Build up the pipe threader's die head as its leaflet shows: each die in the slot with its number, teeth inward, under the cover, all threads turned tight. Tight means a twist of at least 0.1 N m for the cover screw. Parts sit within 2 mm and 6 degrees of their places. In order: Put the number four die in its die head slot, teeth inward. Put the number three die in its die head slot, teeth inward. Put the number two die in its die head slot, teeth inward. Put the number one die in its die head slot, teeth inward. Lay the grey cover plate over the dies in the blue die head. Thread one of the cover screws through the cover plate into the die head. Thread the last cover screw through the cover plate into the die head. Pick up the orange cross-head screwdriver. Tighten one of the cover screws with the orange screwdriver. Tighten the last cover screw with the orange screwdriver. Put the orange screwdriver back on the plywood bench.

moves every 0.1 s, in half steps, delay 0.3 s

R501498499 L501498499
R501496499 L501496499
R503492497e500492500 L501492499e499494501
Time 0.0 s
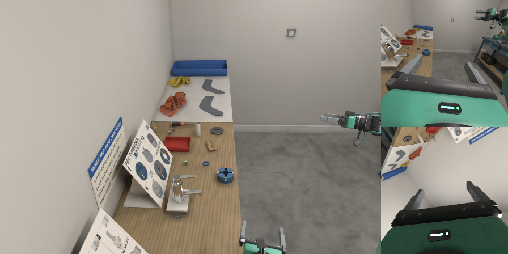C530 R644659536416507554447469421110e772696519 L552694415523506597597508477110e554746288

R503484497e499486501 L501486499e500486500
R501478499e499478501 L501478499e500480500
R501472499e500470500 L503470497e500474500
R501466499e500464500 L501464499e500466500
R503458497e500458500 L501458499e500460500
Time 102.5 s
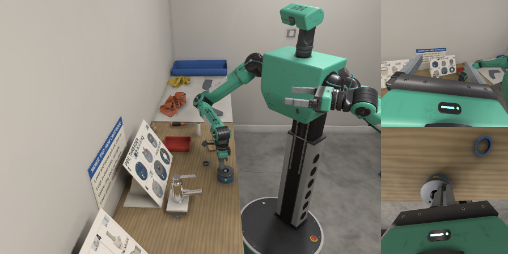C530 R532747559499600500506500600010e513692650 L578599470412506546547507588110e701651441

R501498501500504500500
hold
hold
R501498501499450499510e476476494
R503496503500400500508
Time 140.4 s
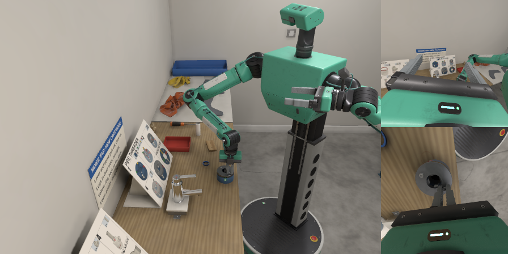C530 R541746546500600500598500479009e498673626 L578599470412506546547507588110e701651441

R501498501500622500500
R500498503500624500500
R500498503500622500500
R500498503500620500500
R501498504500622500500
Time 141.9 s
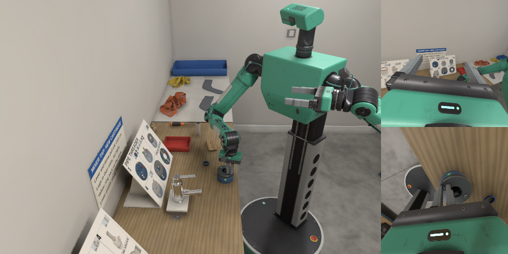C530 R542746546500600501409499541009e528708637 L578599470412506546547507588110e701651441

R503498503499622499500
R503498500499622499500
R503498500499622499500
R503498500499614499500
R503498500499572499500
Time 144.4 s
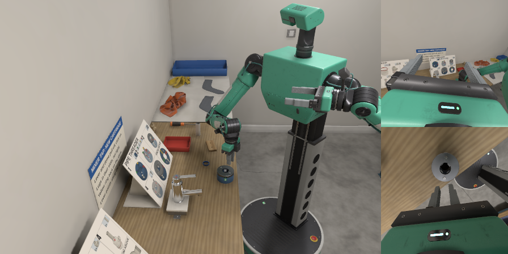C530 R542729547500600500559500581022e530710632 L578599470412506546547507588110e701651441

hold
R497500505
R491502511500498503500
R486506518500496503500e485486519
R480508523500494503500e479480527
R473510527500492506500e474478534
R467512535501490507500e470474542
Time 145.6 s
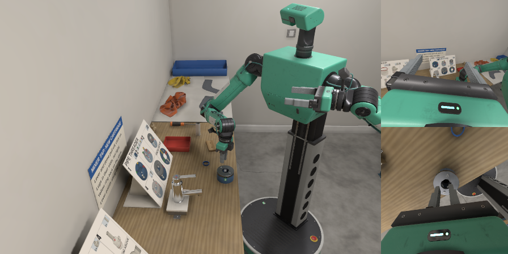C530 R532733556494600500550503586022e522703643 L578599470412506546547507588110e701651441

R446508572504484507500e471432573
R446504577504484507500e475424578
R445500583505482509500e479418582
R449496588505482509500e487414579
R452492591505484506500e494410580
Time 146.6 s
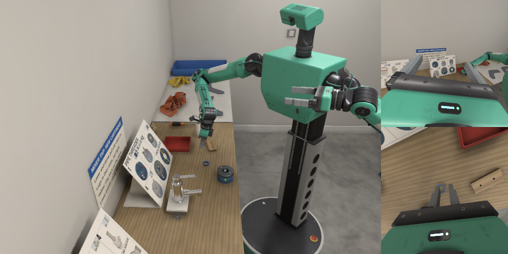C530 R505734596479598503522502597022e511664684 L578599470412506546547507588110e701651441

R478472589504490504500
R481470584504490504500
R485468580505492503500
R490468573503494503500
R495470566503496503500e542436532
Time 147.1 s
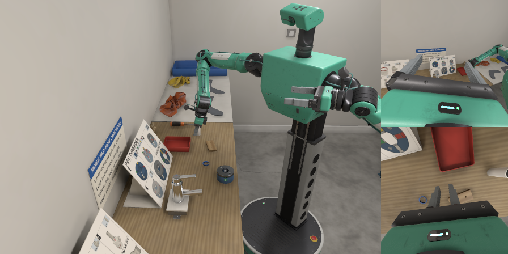C530 R497727621475597504512498599022e518639702 L578599470412506546547507588110e701651441

R496472559503496503500
R498474552501496501500
R503478546501496501500
R502480536
R501482528500498503500
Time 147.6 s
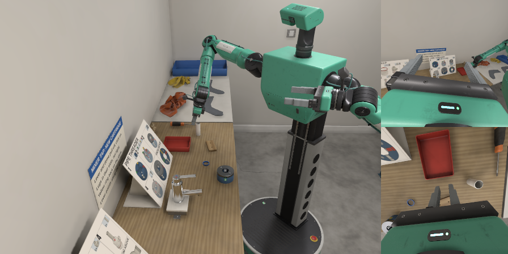C530 R494720639472596506506496600022e530619711 L578599470412506546547508588110e701651441

R502488520
R503492513
hold
hold
hold
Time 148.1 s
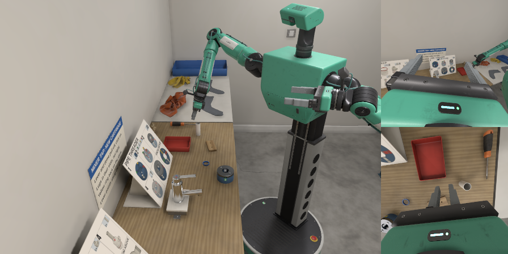C530 R495716647471595505504496600022e537609714 L578599470412506546547507588110e701651441

hold
R488512529501500499500
R475528559501500499510
R465540584503502497500
R458548601507502499519
R454552608510502502500e497506500
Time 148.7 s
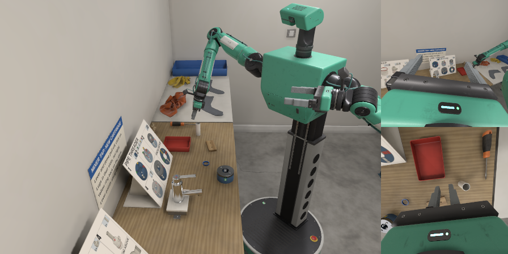C530 R494716649471596506505495600022e538608714 L578599470412506546547507588110e701651441

R452552609510500502504
R455550606504500496500
R460550605499500487500
R468546587493500477500
R476542569488502471500e480538496
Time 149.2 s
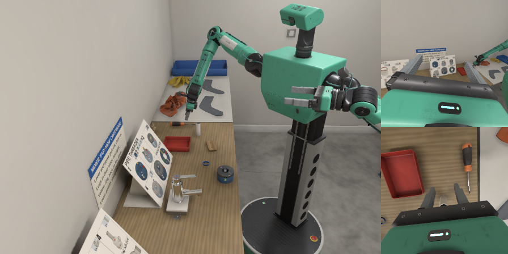C530 R482729675472595512506489599048e538607714 L577599470412507546547508588110e701651441

R481540557483500469500
R486544539486500475500
R493548525491500484500
R499536511
R501520504
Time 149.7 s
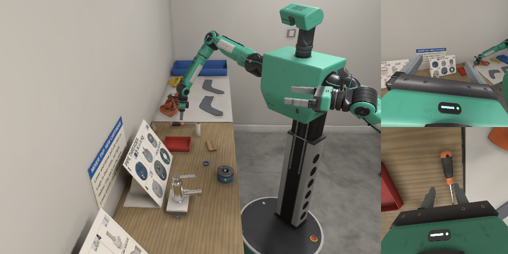C530 R474742697492600504504496600048e533614713 L577599470412507546547507588110e701651441

R503508500
hold
R503498500500500500500
hold
hold
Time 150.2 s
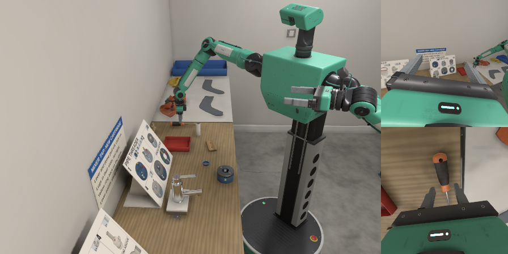C530 R472751701500600500504500600048e528622711 L577599470412507546547508588110e701651441

hold
R503498500
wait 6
R506518500500500500490
R507538502
R507540502
R503530500
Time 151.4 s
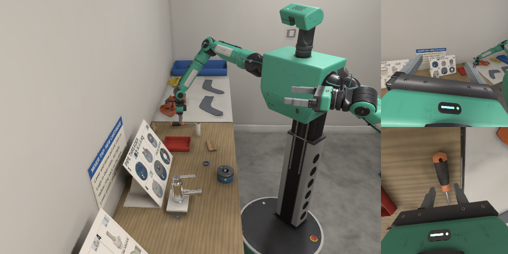C530 R473751701500600500504500600048e528622710 L577599470412507546547508588110e701651441

R503518500
hold
hold
hold
hold
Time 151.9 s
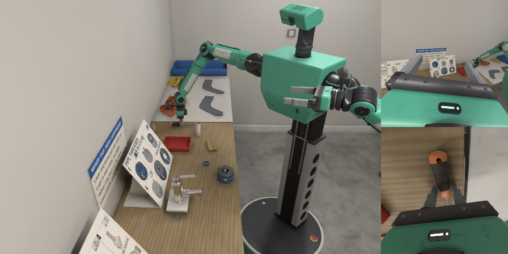C530 R473760701500600500504500600038e525628708 L577599470412507546547508588110e701651441

R501498499500500500462
hold
hold
hold
R503494500
R503466500
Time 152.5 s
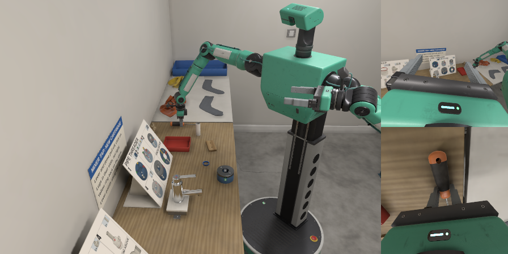C530 R473760701500600500504500600027e525628708 L577599470412507546547508588110e701651441

R501430501500498500500
R503398500496492498500
R503378497495484497500
R504370499495476497500
R503370497493470495500
R505370493490468495500e558448521
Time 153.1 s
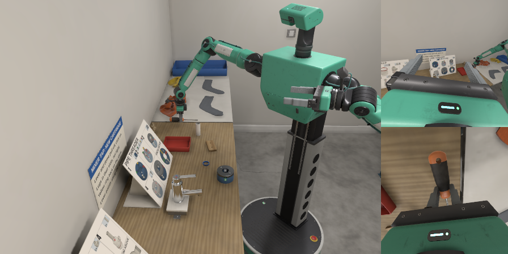C530 R473747701500600500502500600026e530619711 L577599470412507546547508588110e701651441

R507376483490466495500
R516394454489464496500
R526420421489462496500
R532452391489460496500
R536482378486460496500
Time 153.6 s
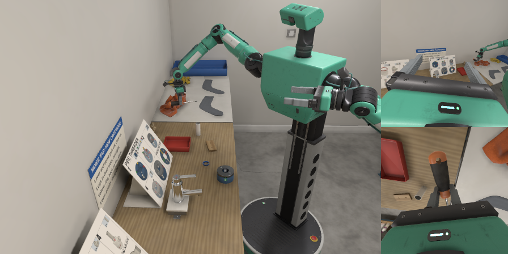C530 R474713699505600494475507597026e545602717 L577599470412507546547508588110e701651441

R538496373485460498500
R537498376485458498500
R539498375483456499500
R539498375482456500500
R539496375481456503500
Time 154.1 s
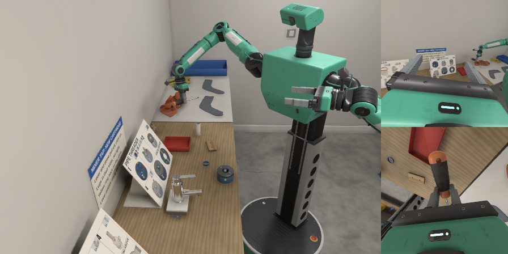C530 R482702671511598485443518580026e546601717 L577599470412507546547507588110e701651441

R537496376481458503500 L501504501501500499500
R538496373480456502500 L489526515506500492500
R537498376479456503500 L474554528512502484488
R536498378478458506500 L461580540519502473500
R537496376478460506500 L452596548526502463479
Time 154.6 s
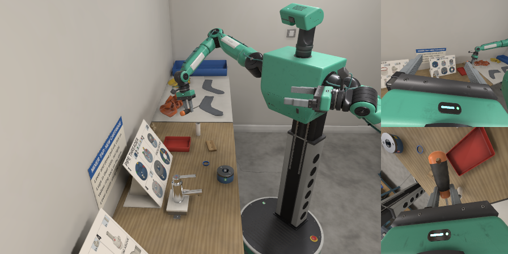C530 R491702637518595476416528547026e537611715 L577600470412507546547507588110e701651441

R537496376478460506500 L449604551532500455500
R537496376478460506500 L450608552534498448487
R536496375477462507500 L452608551535496445500
R537496376478464509500e441576424 L452606551533494444491
R539496378478464509500e443570414 L453606552533490441500
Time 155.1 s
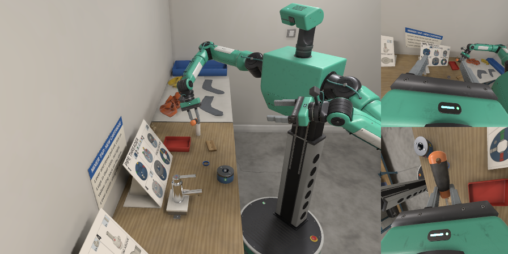C530 R500702604526591468404529506026e521629705 L566621481416521550545476586083e693652438

R537496376478466509500 L453606552533488441500
R536496378478468509500 L452606551532486442500
R537496376478470509500 L452606551529486442500
R536496378480474510500 L452604551525486446500
R536498380481476509500 L453602552522484449500
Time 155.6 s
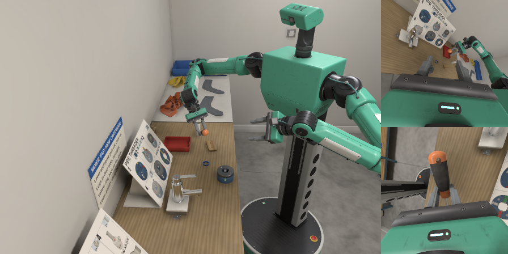C530 R509701570532586460407519468026e506649684 L552650494430545556516433573061e673659436

R533508393484478509500e479542395 L453596552517484456500
R530520410487482506500e488534411 L456588553514488464500
R518528444490490504500 L462570547507492478500
R509534476494496502500 L472550541
R504522496 L483528529
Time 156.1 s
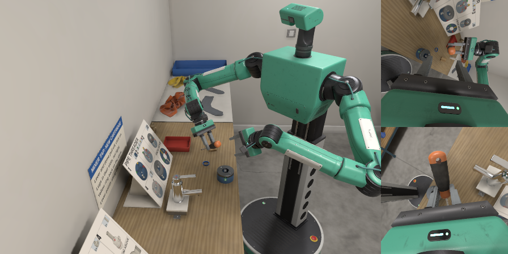C530 R518702538536581454418505443026e498665656 L537679508449561560471422555061e649668440

R503506503 L492512515500500500500
L497504505
L500502503
hold
hold
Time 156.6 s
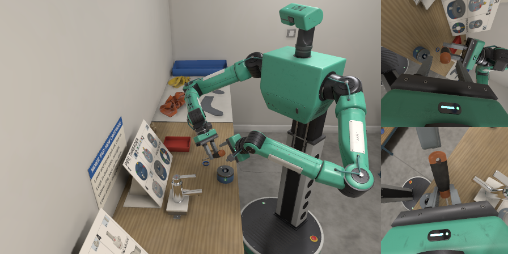C530 R520708530537580452421500439026e498669649 L530691517453564561461423551061e639674445

hold
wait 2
L504496502
hold
L504496502
hold
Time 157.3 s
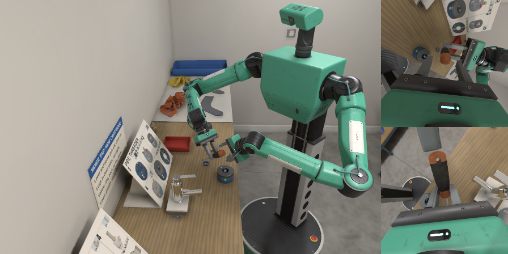C530 R520708530537580452421500439026e498669649 L530692518453564561461423551061e638674445

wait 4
R503498500 L492512515500500500488
L483524529499500501487
L476532537
L475532535500498500500
L481528530
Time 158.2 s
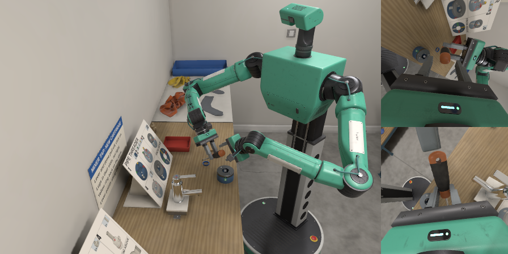C530 R520708530537580452421500439026e498669649 L529692519453564561461423551049e638674446

L487520522
L495510512
L500504506
hold
hold
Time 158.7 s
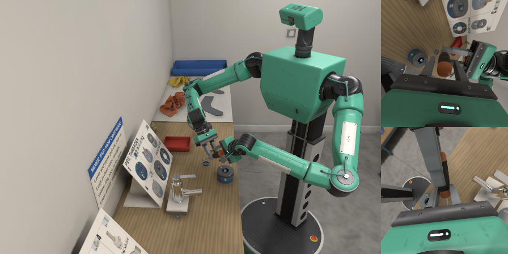C530 R520708530537580452421500439026e498669649 L523700527453564560460424551048e631679451

hold
L503498500500500500460
L503498500500500500460
L503498500500500500466
hold
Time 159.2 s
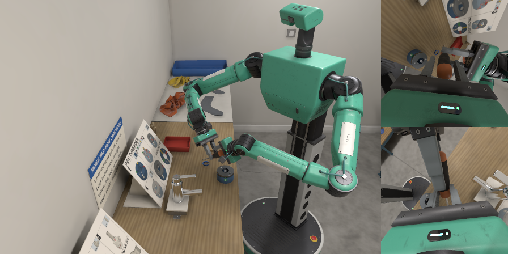C530 R520708530537580452421500439026e498669649 L523701527453564560460424551045e630680451

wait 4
R503500500500498500520
hold
R503498500
hold
R497484508
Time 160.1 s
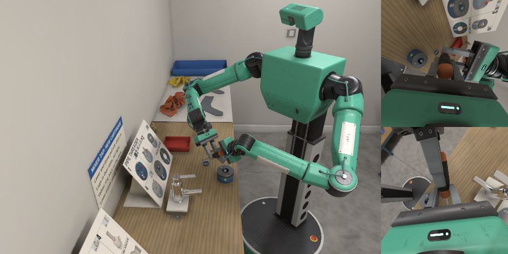C530 R520708530537580453421500439039e498669649 L523701527453565560460424551029e630680451

R486462523
R470440542
R454430560
R444442576501500501507
R434468588
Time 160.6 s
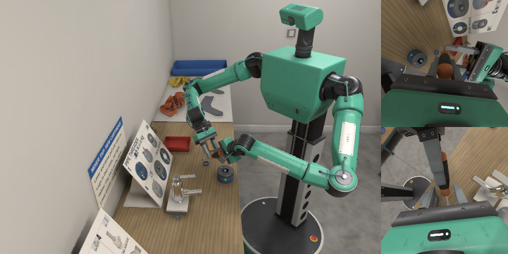C530 R519705532537580453421501438046e498667651 L523701527453565560460424551029e630680451

R429490595501500501506 L509496510498496491500
R428500596 L520492525492486475500
R428500596501500501500e523462568 L526486544485474459500
R426500597503500503500e522462558 L525480561478462445500
R431500591e520468547 L520482571474452440500
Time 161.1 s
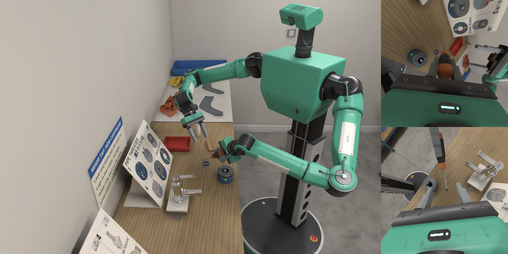C530 R503694552536580453421500439060e500657670 L523701528454566559458425551029e630679451

R438502581 L514486576468446440500
R451502565 L514498576465446445500
R466500546 L514506576465448454500
R483498526501500501500 L516516563468454464500
R495496510 L517524546474464477500
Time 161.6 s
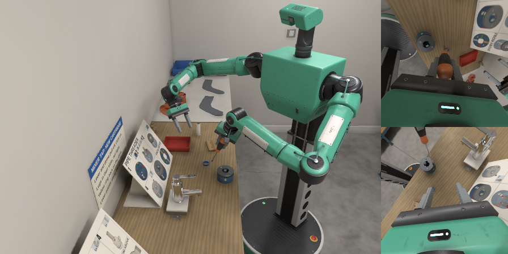C530 R484694577535581454421500439060e506647686 L528698544476592530414466538029e603668461

L514524528484480488500
L509514510495492494500
L506506500
L504502499
hold
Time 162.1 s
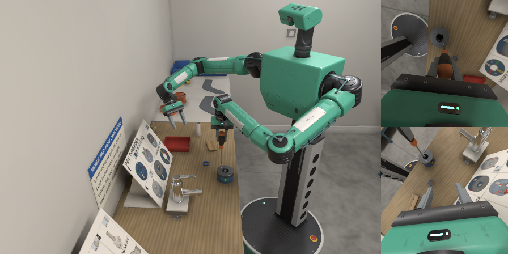C530 R478694584535582454421500439060e508646688 L531703559499600499400499508029e583663482

hold
L501498501
hold
hold
L504498499
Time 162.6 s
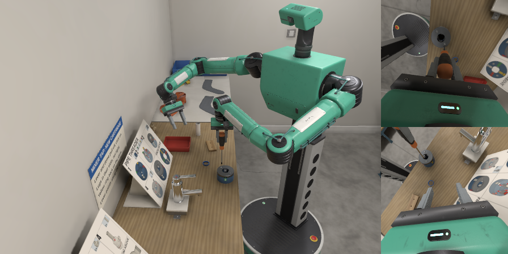C530 R478694584535582454421500439060e508646688 L532704559501600500400501507029e583664483

hold
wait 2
L503502497
L503506497499500501500
L503510497
L503510497500500503500
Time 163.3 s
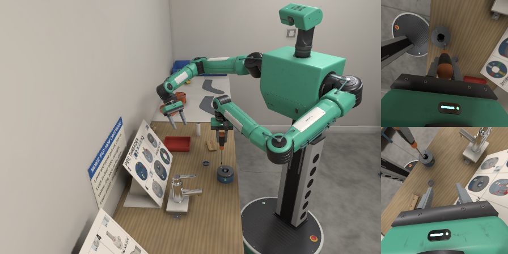C530 R478694584535582454421500439060e508646688 L532704559500600500400501507029e583664483

L503508497
L504506499
L504506499
L503506500
L503504500
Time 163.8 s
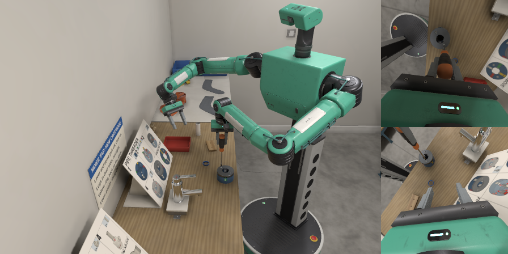C530 R478694584535582454421500439060e508646688 L532707559499600499400499507029e583665482

L503504500
L504504499
L504498499
hold
hold
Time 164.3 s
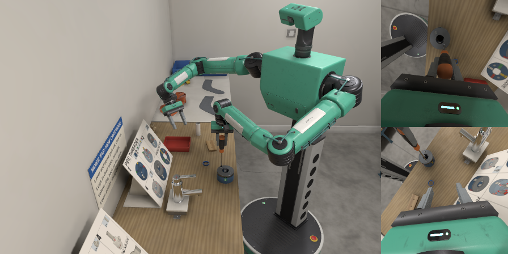C530 R478694584535582454421500439060e508646688 L531709559499600499400499507029e584666483

hold
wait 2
L504496502
L504498504501502499500
L503504503501506499500
L503508500500514500500
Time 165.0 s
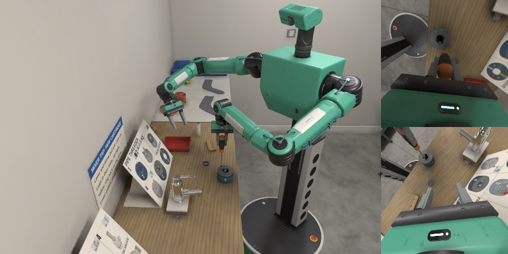C530 R478694584535582454421500439060e508646688 L532709559499600499400499507029e584666482

L504506499500538500500
L504506499499560499500
L504506499499570499500
L504506499500572500500
L503506497500574500500
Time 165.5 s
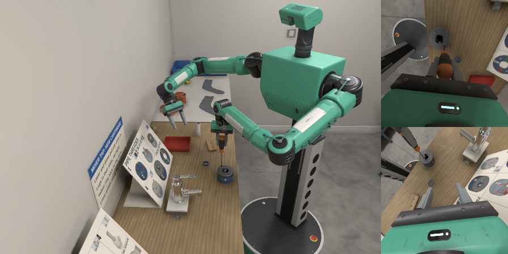C530 R478694584535582454421500439060e508646688 L532709559499600500404499527029e584665482

L503506497500574500500
L503506497500574500500
L504506499500572500500
L503506497500572500500
L503506497501574501500
